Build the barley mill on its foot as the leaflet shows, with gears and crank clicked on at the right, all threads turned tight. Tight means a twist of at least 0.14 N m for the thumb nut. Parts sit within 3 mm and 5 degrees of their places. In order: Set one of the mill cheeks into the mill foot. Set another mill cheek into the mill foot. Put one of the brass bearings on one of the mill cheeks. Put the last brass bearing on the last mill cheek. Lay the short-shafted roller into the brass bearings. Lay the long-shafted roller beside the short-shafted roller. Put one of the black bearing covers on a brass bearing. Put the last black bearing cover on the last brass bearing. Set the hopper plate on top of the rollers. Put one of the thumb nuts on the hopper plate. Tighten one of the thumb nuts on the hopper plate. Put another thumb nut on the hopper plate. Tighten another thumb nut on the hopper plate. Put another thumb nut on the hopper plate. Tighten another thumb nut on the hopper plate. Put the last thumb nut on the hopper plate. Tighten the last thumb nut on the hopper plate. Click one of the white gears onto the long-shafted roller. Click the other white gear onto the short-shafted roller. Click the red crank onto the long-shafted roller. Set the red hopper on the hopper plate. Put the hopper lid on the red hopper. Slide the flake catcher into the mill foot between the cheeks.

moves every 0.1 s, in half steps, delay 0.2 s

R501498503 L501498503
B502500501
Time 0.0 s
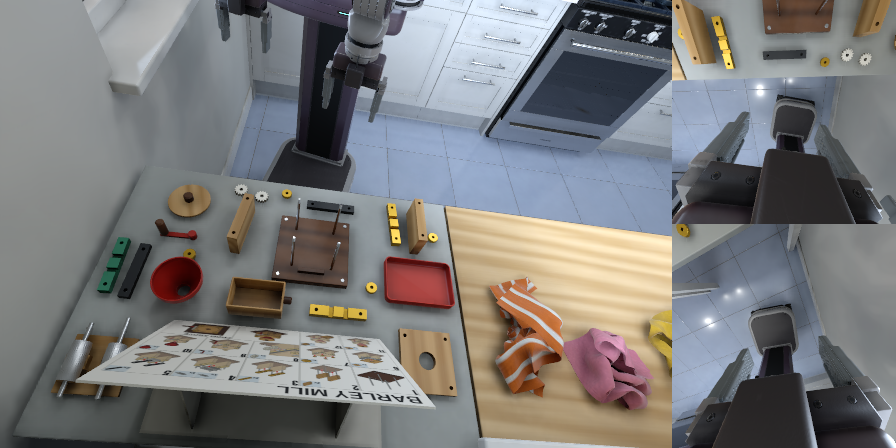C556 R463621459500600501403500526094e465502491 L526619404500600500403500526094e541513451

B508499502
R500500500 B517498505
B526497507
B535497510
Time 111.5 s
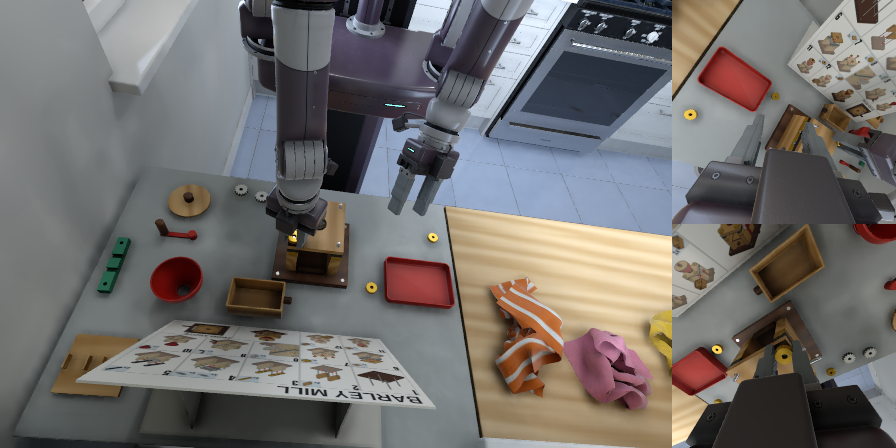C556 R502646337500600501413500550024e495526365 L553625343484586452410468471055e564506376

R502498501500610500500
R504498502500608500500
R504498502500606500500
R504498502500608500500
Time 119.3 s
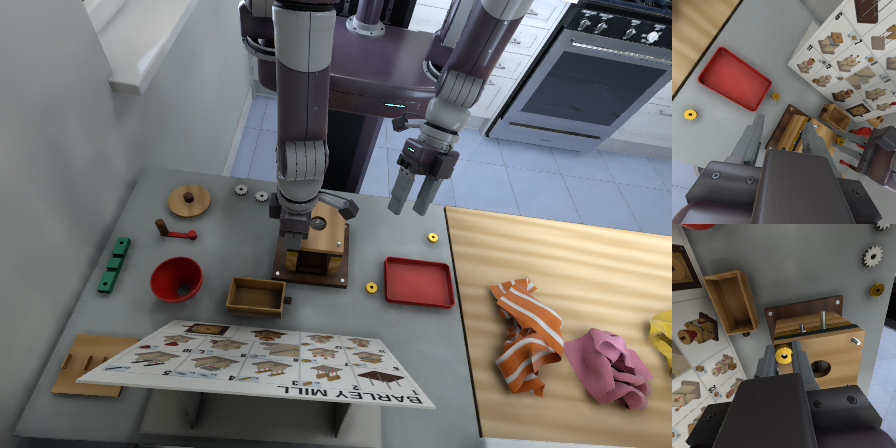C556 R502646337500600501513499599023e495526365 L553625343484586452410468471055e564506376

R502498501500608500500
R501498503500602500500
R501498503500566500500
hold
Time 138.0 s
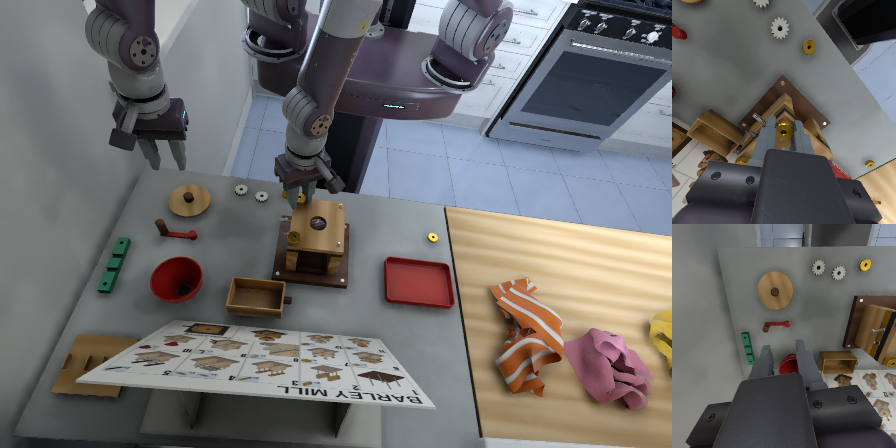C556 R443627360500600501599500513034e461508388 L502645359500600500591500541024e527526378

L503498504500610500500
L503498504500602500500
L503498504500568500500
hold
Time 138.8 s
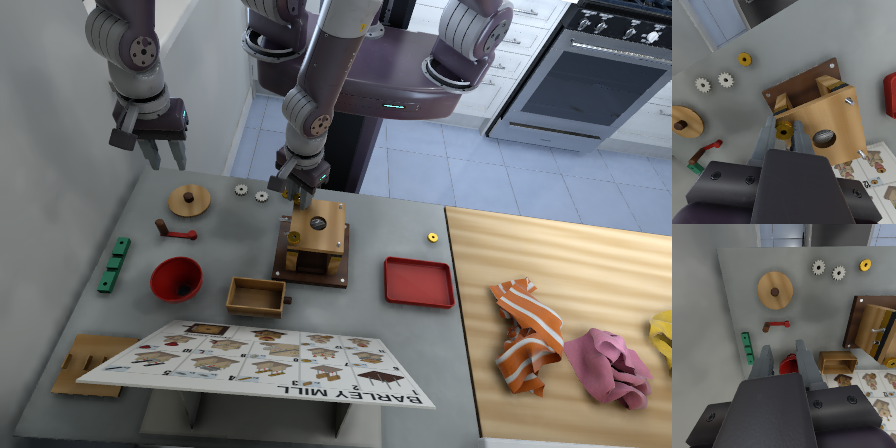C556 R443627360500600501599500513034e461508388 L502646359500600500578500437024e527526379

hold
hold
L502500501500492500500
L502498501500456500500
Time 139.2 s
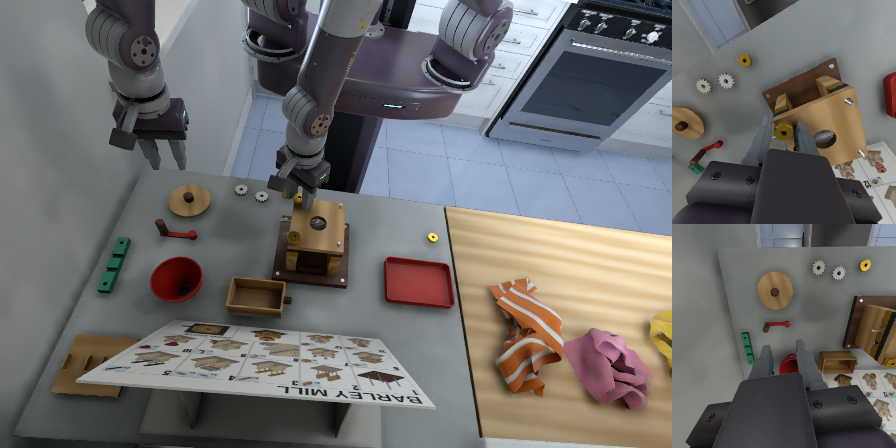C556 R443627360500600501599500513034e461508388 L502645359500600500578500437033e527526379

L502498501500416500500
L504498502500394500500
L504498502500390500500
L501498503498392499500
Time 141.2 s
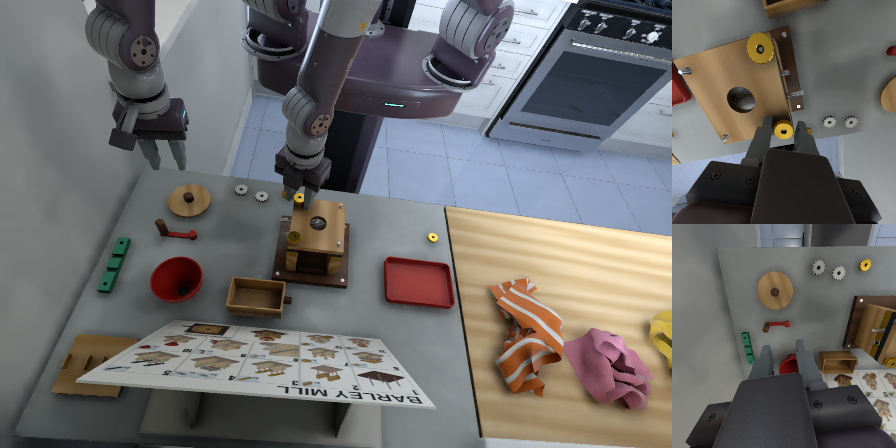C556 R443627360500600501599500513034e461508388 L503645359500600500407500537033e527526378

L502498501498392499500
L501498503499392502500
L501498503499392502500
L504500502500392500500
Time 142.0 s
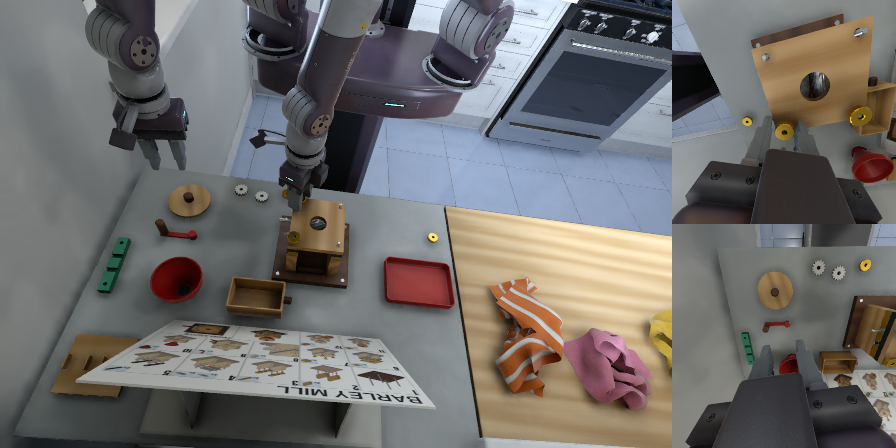C556 R443627360500600501599500513034e461508388 L503645359500600500464500407033e527526378

L501498503500476500500
hold
L504500502500500500467
hold
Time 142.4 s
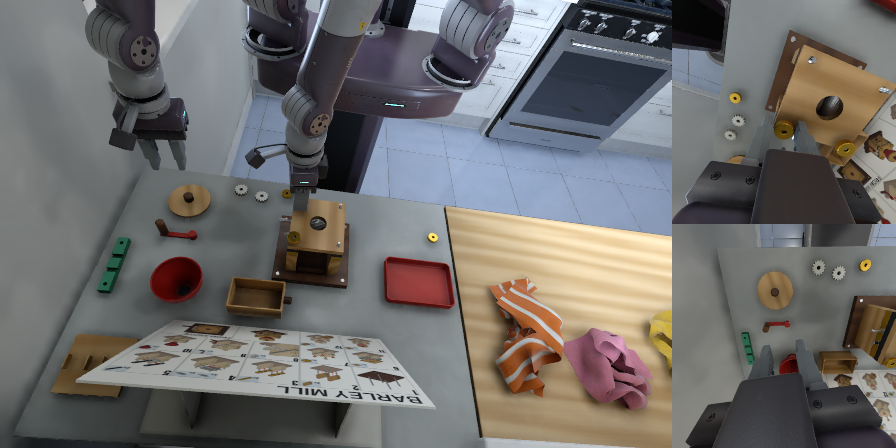C556 R443627360500600501599500513034e461508388 L502645359500600500511500401033e527526379

hold
L503498504
hold
hold
L503498504500544500500
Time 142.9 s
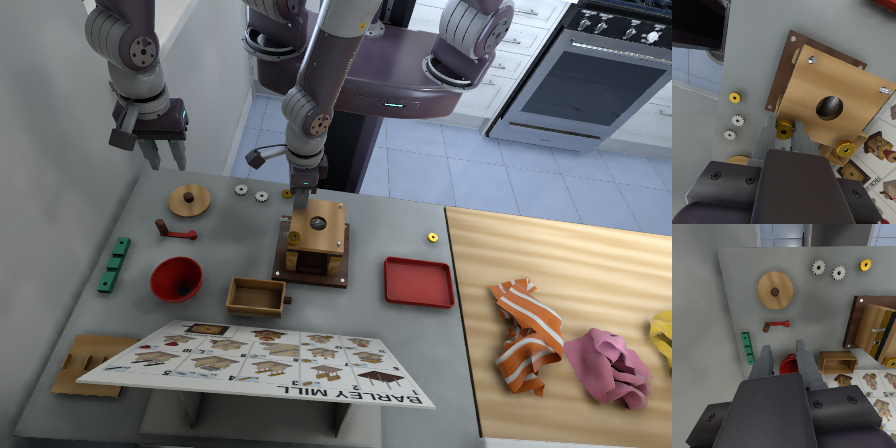C556 R443627359500600501599500513034e461508388 L502645359500600500512500401024e527526379

L503498504500588500500
L503498504500608500500
L503498504500610500500
L503498504500610500500
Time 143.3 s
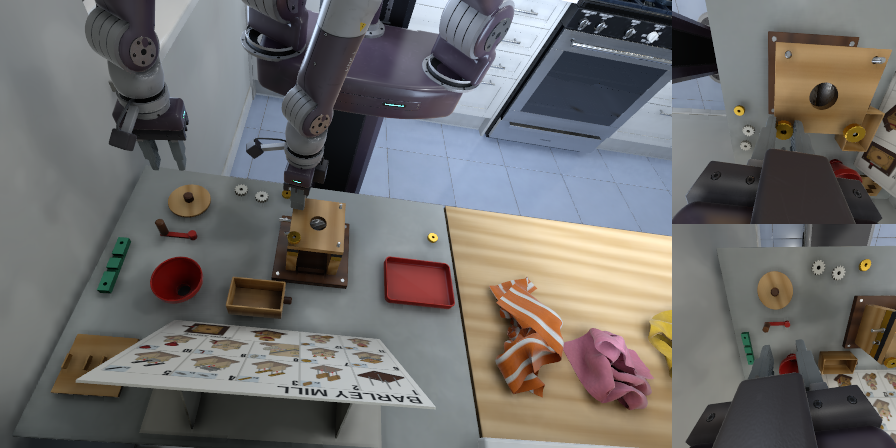C556 R443627359500600501599500513034e461508388 L502645359500600500472500404024e527526379

L503498504500610500500
L503498504500610500500
L503498504500608500500
L503498504500608500500
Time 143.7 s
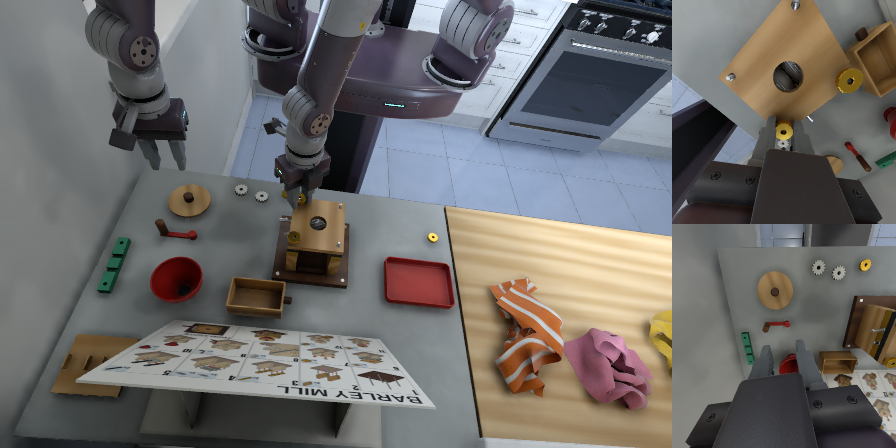C556 R443627359500600501599500513034e461508388 L502645359500600499412500452024e527526379

L504498504501610498500
L504498504501610498500
L503498504501610498500
L503498504500610500500
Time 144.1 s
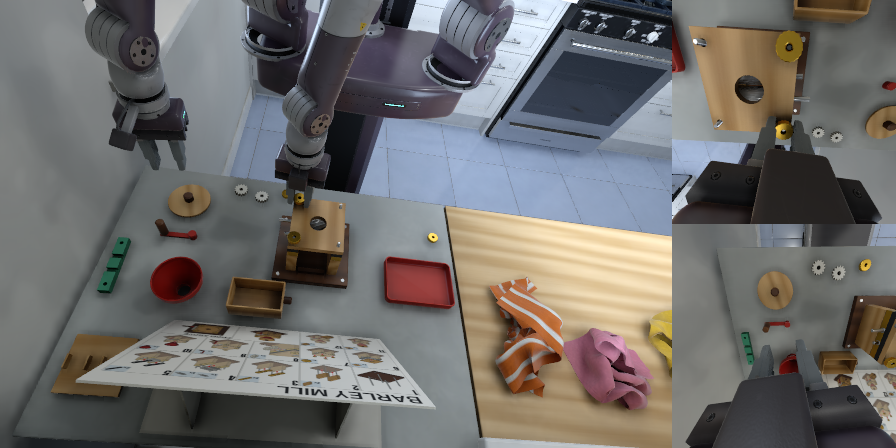C556 R443627360500600501599500513034e461508388 L502645359500600499404500528024e527526379

L503498504500610500500
L503498504501608498500
L503498504501610498500
L503498504500608500500
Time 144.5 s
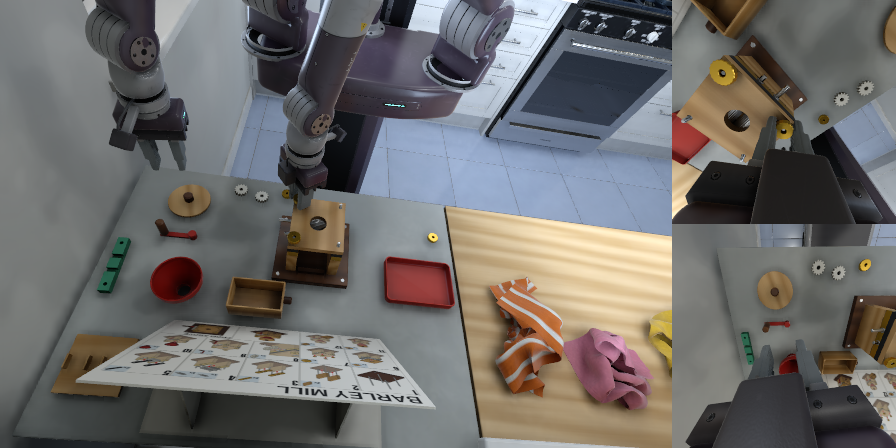C556 R443627359500600501599500513034e461508388 L503645359500600499452501588023e527526379

L503498504500608500500
L502498505501610498500
L502498505500608500500
L502498505500608500500
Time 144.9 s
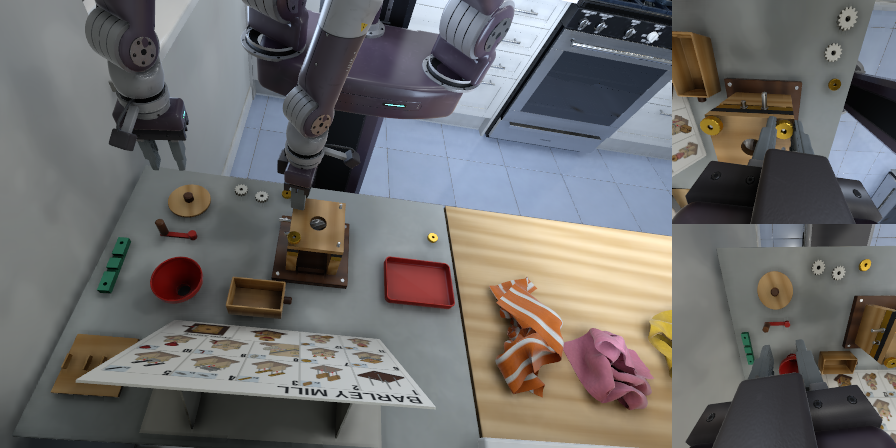C556 R443627359500600501599500513034e461508388 L503645359500600499528501596023e527526379

L502498505501606498500
L502498505501608498500
L502498505500608500500
L504498506500608500500
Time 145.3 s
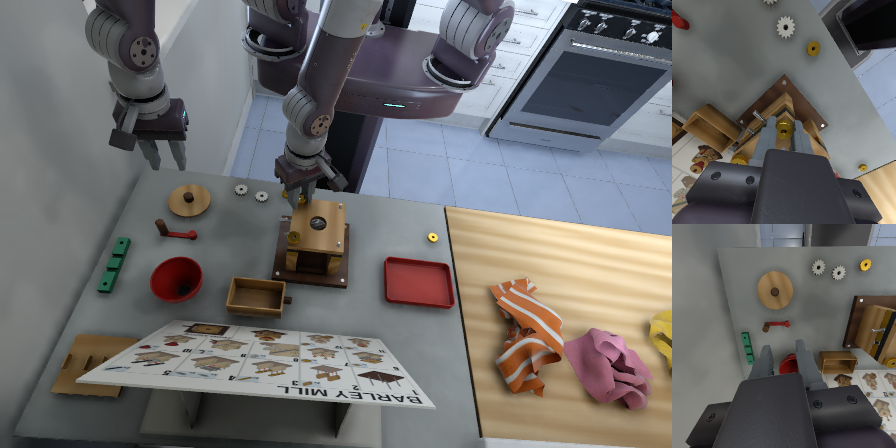C556 R443627359500600501599500513034e461508388 L502645359500600499588500548023e527526379

Re500500500 L504498506501608498500e494498495
L504498506501608498500
L504498506501602498500
L504498506501566498500
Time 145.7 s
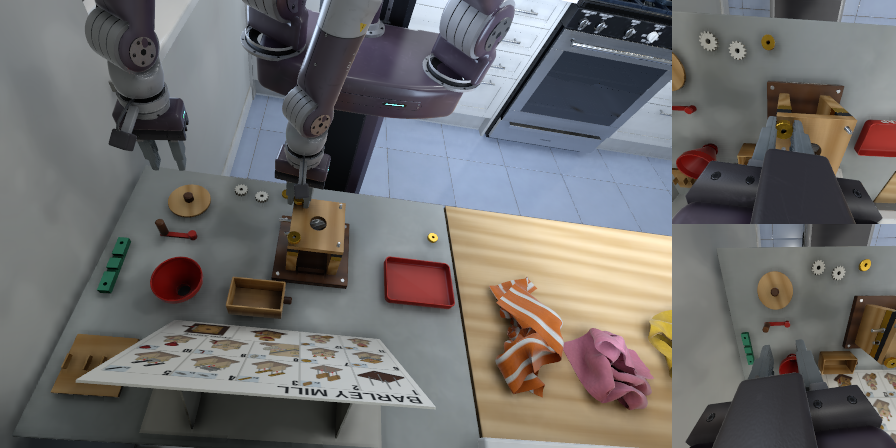C556 R442627359500600501599500513034e461508388 L502646359500600499596500472023e527526379

hold
hold
hold
L504498506501500498510
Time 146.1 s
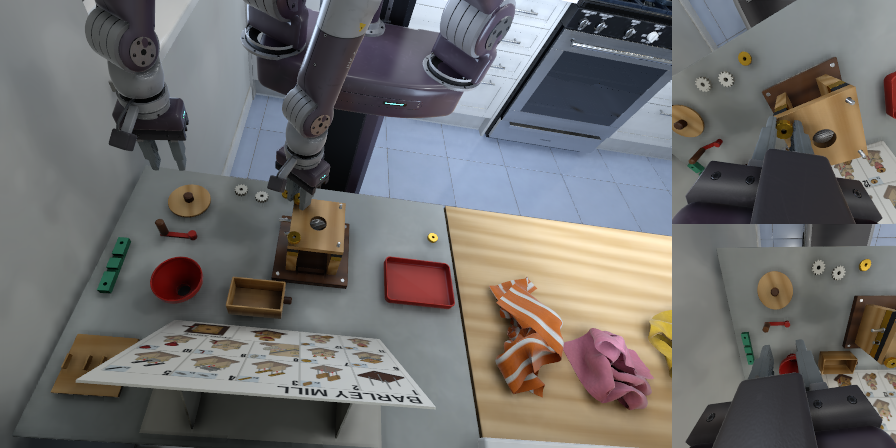C556 R443627359500600501599500513034e461508388 L502646359500600499578500438023e527525378

hold
L503498504500500500500
hold
L503498499500476500500
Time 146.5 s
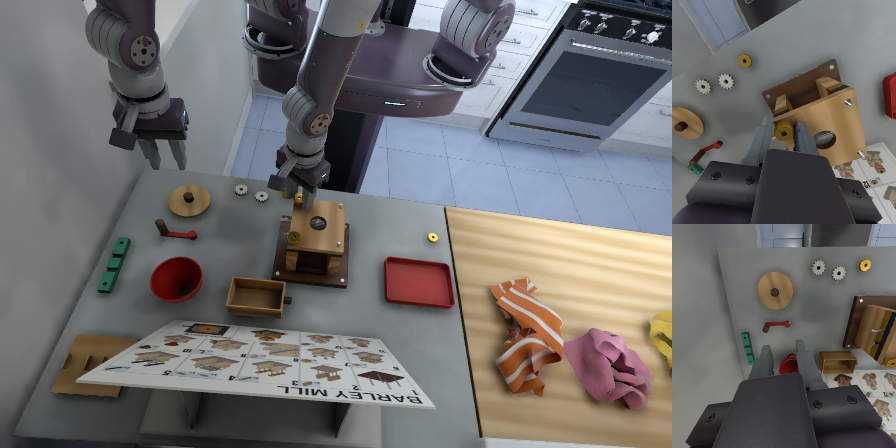C556 R443627360500600501599500513034e461508388 L503645360500600500578499437033e526526378

L503498499500434500500
L502498501500404500500
L501498503499394502500
L502498501499390502500
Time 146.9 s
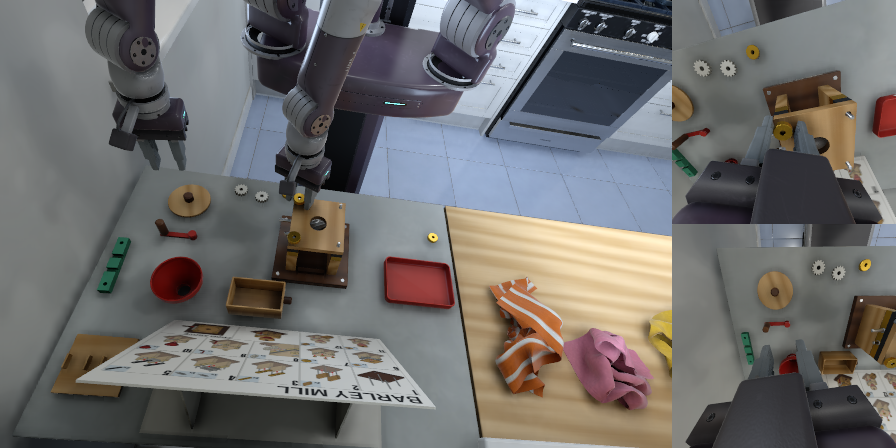C556 R443627360500600501599500513034e461508388 L503646359500600500593500463033e527526378

L502498501500390500500
L502500501500392500500
L502500501500394500500
L504498502500392500500
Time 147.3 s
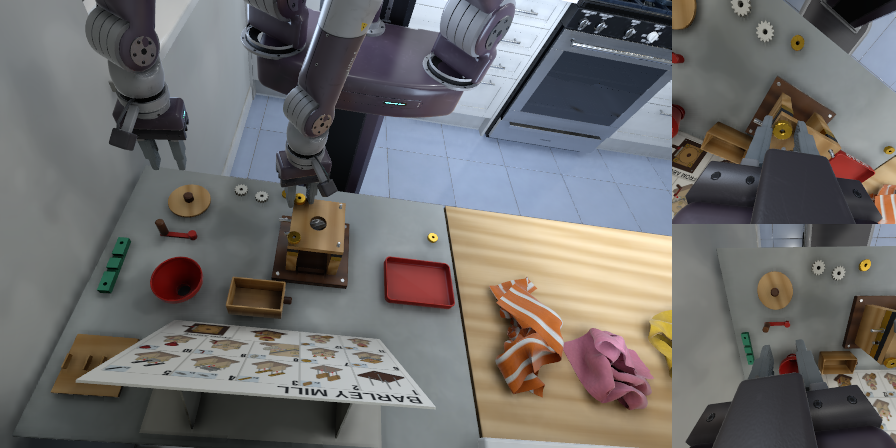C556 R443627360500600501599500513034e461508388 L503645359500600500591500541033e527525378

L504498502500390500500
L501498503500394500500
L501498503500392500500
L502498501500390500500
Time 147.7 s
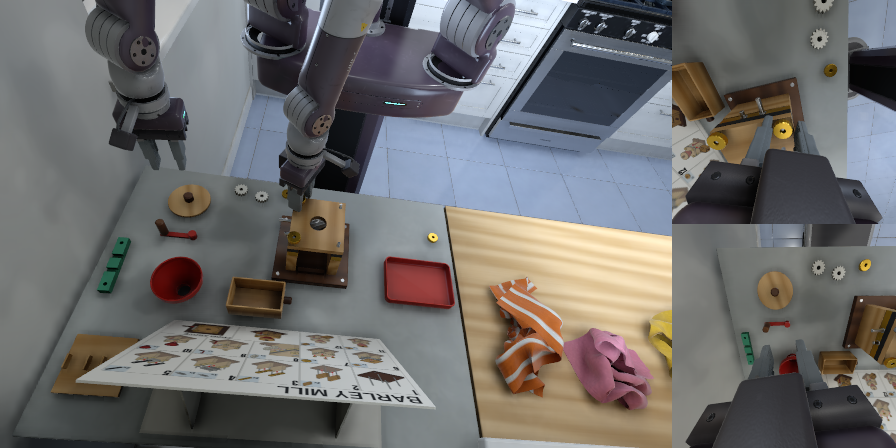C556 R443627360500600501599500513034e461508388 L503646359500600500536500593033e527526378

L502498501500392500500
L502498501500394500500
L503498504500392500500
L503498504500392500500
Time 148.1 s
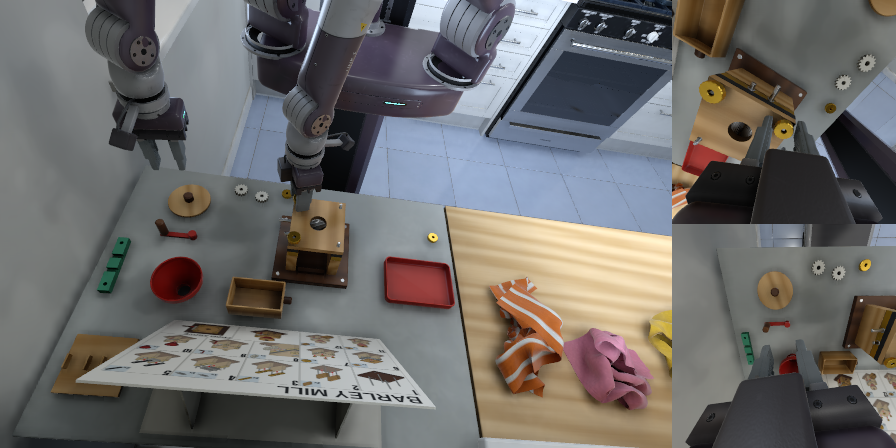C556 R443627360500600501599500513034e461508388 L503645359500600500460500592033e527526378

L502498501500392500500
L502500501500390500500
L502500501499392502500
L502498501499394502500
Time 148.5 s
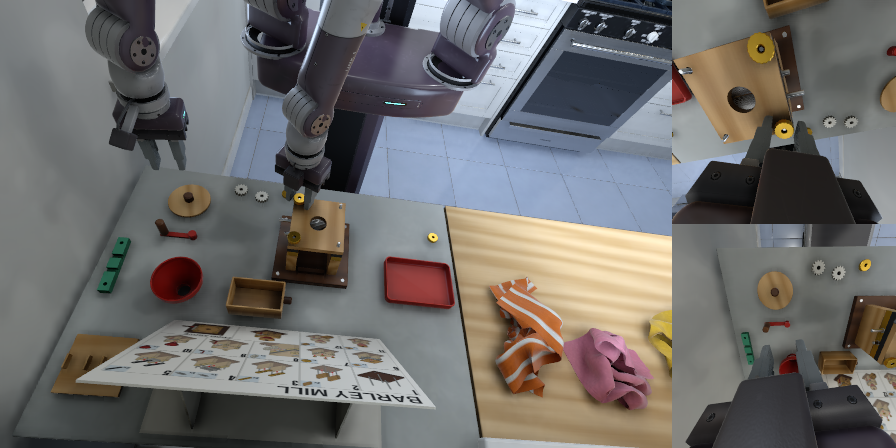C556 R443627360500600501599500513034e461508388 L503645359500600500407500536033e527526378

L501498503500392500500
L501498503500392500500
L502498501500392500500
L502498501500390500500
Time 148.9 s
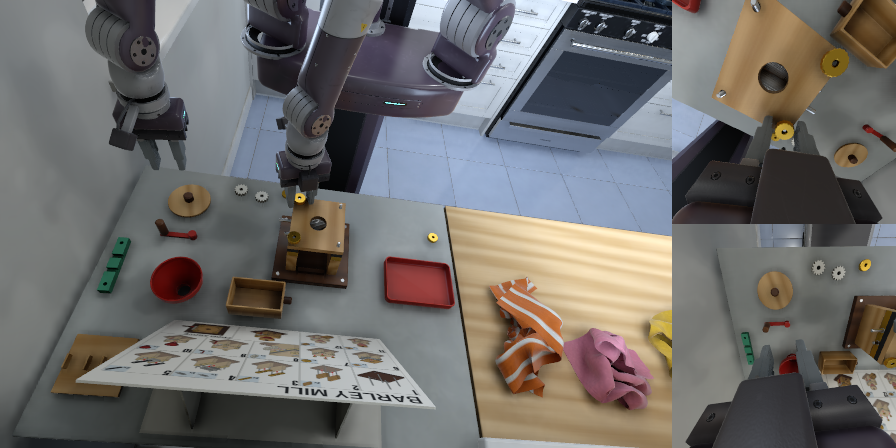C556 R443627360500600501599500513034e461508388 L503646359500600500408500460033e527526378

L504498502500392500500
L503498504498392499500
L501498503498394499500
L502498501499416502500
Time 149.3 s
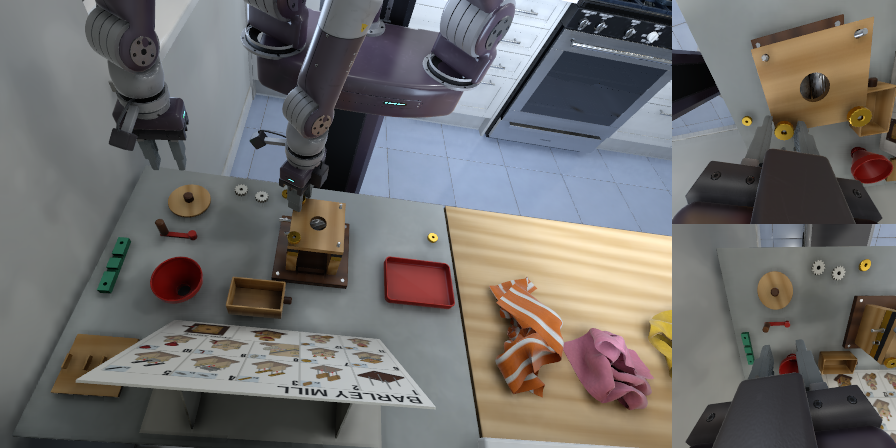C556 R443627360500600501599500513034e461508388 L503645359500600500464500407033e527526378

L502498501499458502500
L502498501500488500500
hold
L502500501500500500467
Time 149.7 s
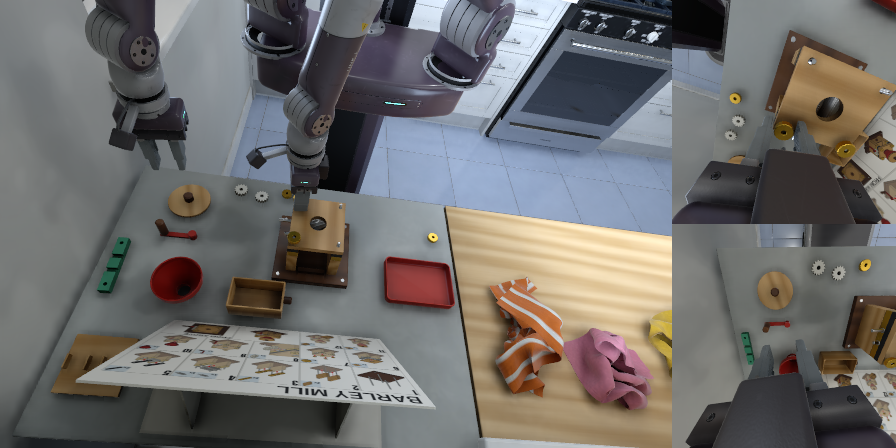C556 R443627360500600501599500513034e461508388 L503645359500600500511500401033e527526378

hold
hold
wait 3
L503498504500544500500
L503498504500588500500
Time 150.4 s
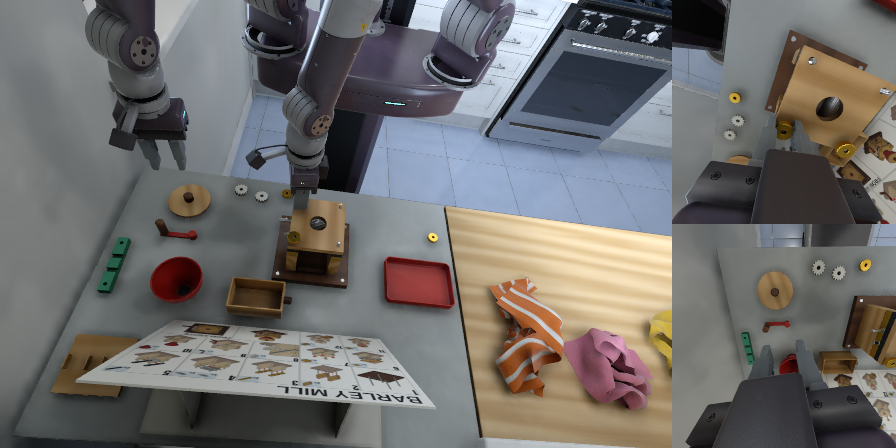C556 R443627360500600501599500513034e461508388 L503645359500600500512500401023e527526378

L503498504500608500500
L503498504500608500500
L503498504500608500500
L503498504500608500500
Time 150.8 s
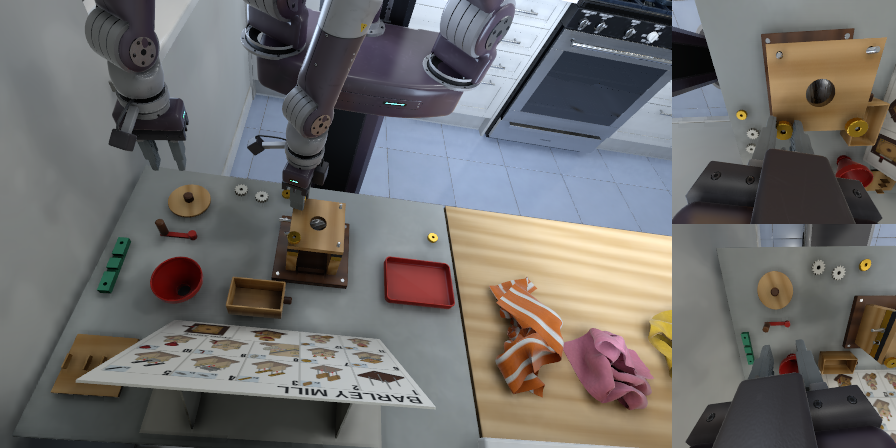C556 R443627359500600501599500513034e461508388 L503645359500600500462500407023e527526379

L504498504500608500500
L504498504500610500500
L504498504500608500500
L504498504500608500500
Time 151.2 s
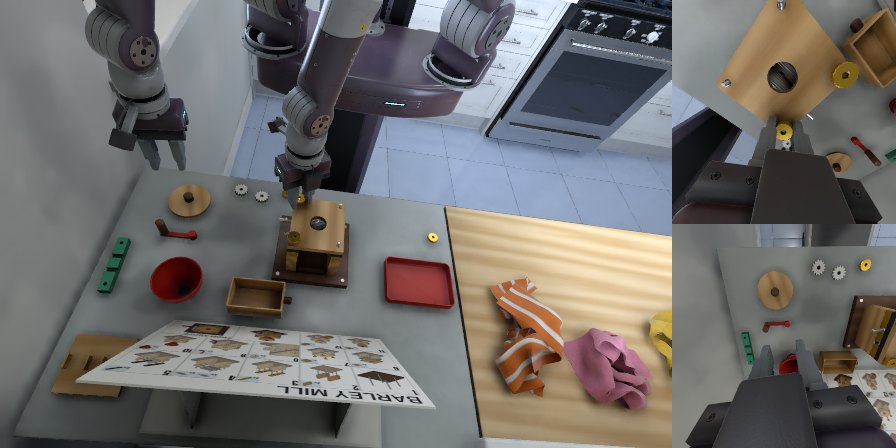C556 R443627359500600501599500513034e461508388 L502646359500600499408500461023e527526379

L504498504500608500500
L504498504501606498500
L506498505501608498500
L506498505501610498500
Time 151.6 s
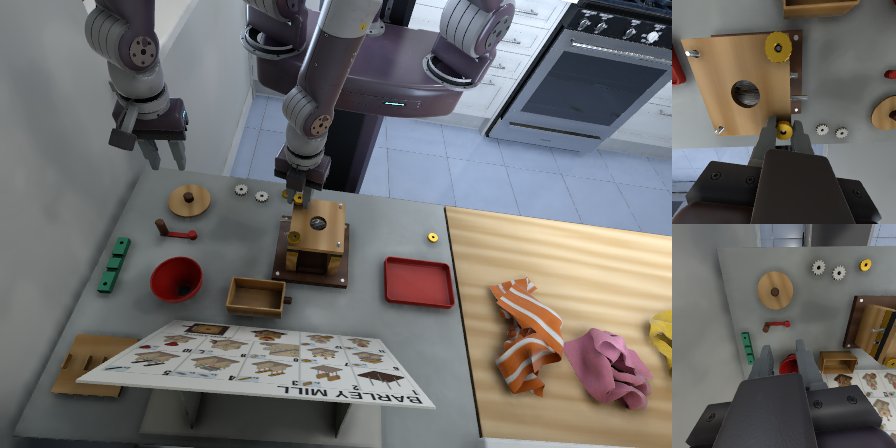C556 R443627360500600501599500513034e461508388 L502646359500600499407500537023e527526379

L506498505501608498500
L506498505501608498500
L506498505501608498500
L507498504501610498500
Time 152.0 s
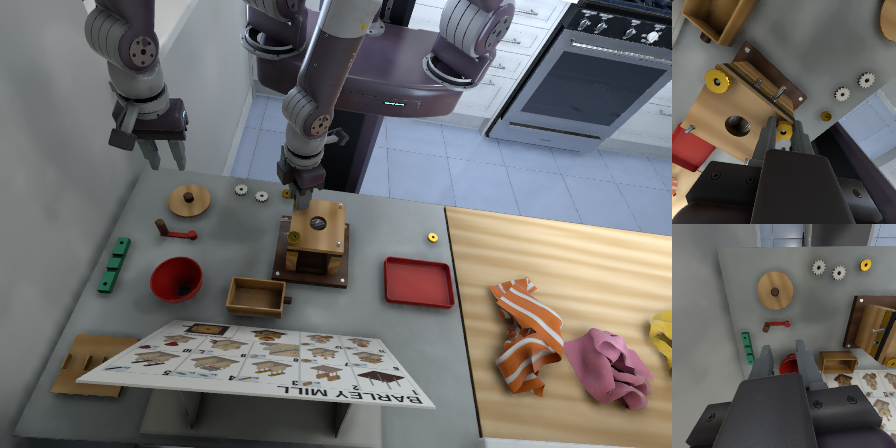C556 R442627359500600501599500513034e461508388 L502646359500600500461500592023e527526379

L507498504501608498500
L507498504500608500500
L505498503500606500500
L505498503499608497500
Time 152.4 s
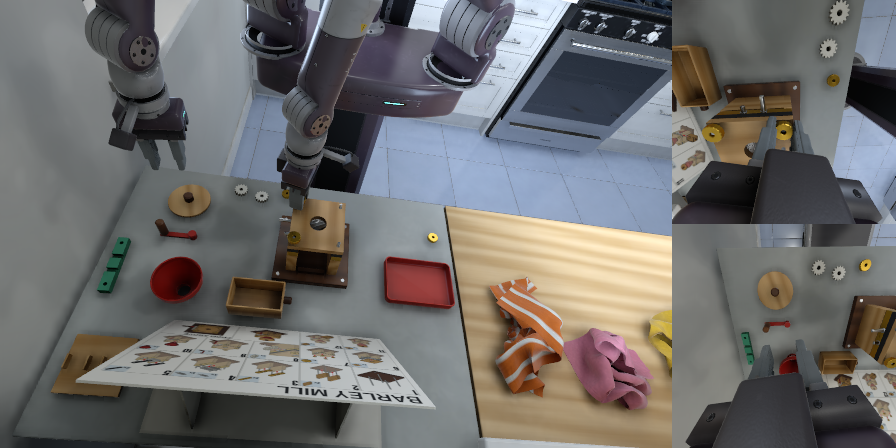C556 R442627360500600501599500513034e461508388 L502646359500600500538500592023e528526379

L505498503498608499500
L505498503500610500500
L505498503500608500500
L505498503500608500500
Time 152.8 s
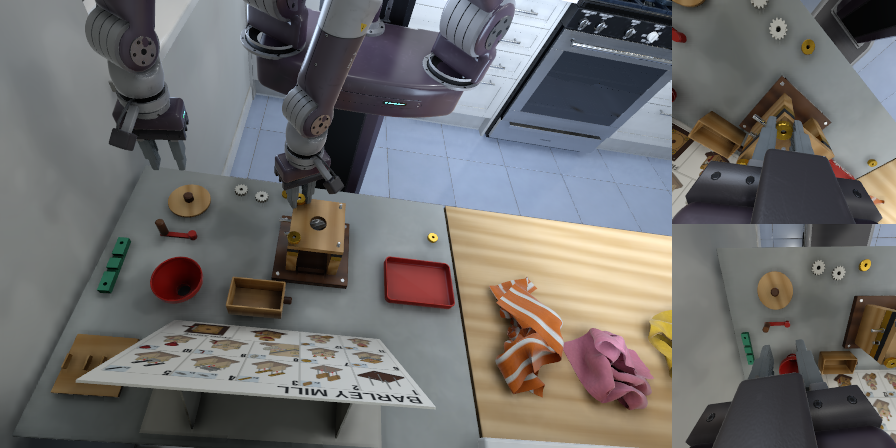C556 R443627360500600501599500513034e461508388 L502646359500600500592500539023e528526379

L505498503500608500500
L504498502500600500500
L504498502500564500500
hold
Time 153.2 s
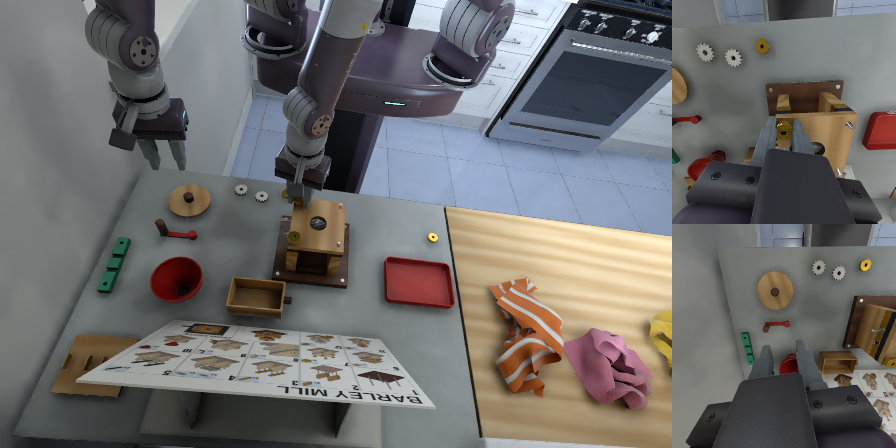C556 R443627360500600501599500513034e461508388 L502646359500600500593500462023e528526379

L504498502500504500500
hold
hold
L504498502500498500510
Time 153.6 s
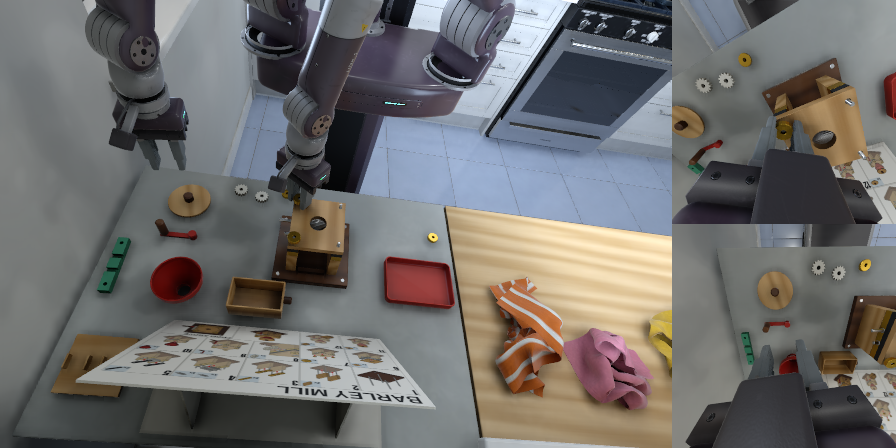C556 R443627360500600501599500513034e461508388 L502646359500600500578500437023e528526379

hold
hold
hold
L501500503500494500500
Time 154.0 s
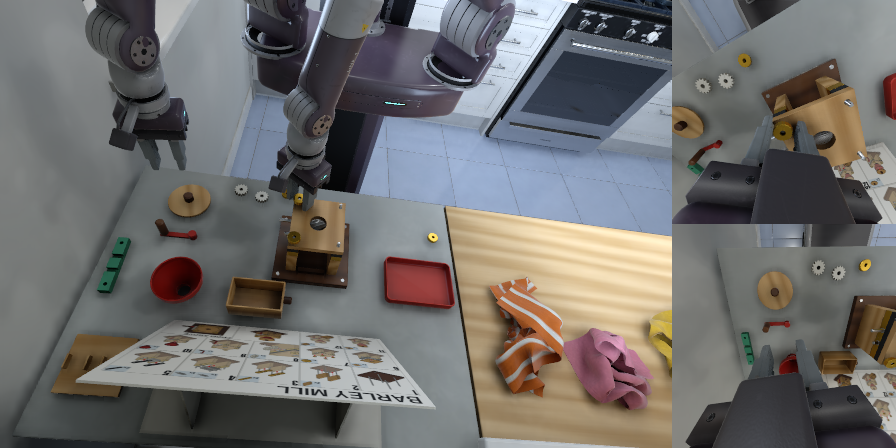C556 R443627360500600501599500513034e461508388 L503646359500600500578500438033e528526379

L501500503500456500500
L502498501500416500500
L502498501498398499500
L502498501498392499500
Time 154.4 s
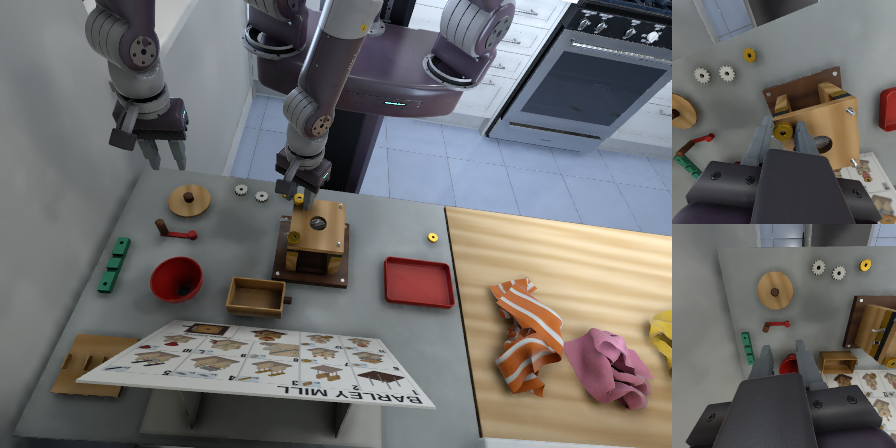C556 R443627360500600501599500513034e461508388 L503646359500600500589500455033e528526379

L501498503500390500500
L501498503500392500500
L502498501500394500500
L502498501500392500500
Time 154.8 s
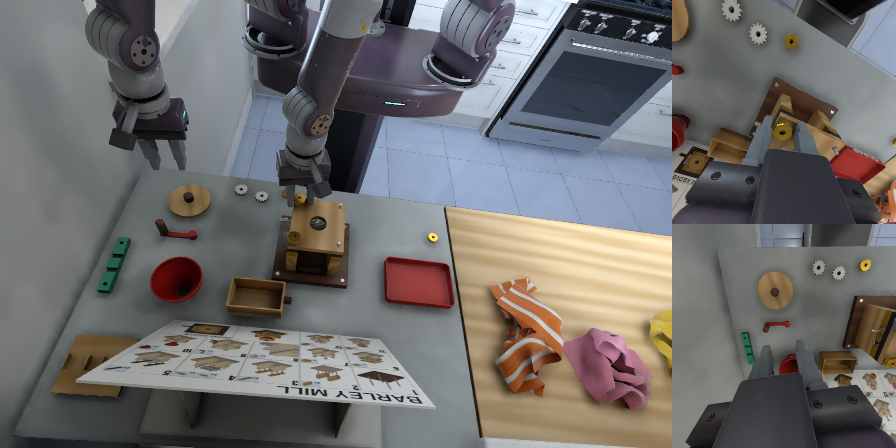C556 R443627360500600501599500513034e461508388 L503646359500600500595500531033e528526379

L504498502500392500500
L503500504500394500500
L501500503500392500500
L502498501500390500500
